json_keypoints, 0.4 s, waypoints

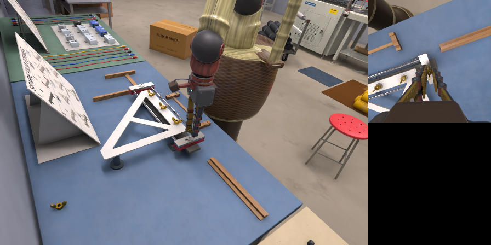R 400 374 113, -1 0 -100, 11 99 0, 14. Base. Camera 702 879 605, -36 -69 -63, -92 38 11
{"arm": {"points": [401.4, 373.6, 233.0, 398.2, 357.0, 113.0, 401.8, 391.1, 113.1]}, "base": [0.0, 0.0, 0.000]}

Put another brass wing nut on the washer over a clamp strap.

{"arm": {"points": [404.6, 369.1, 225.1, 402.7, 354.6, 105.1, 404.9, 383.0, 105.1]}, "base": [0.0, 0.1, 0.000]}
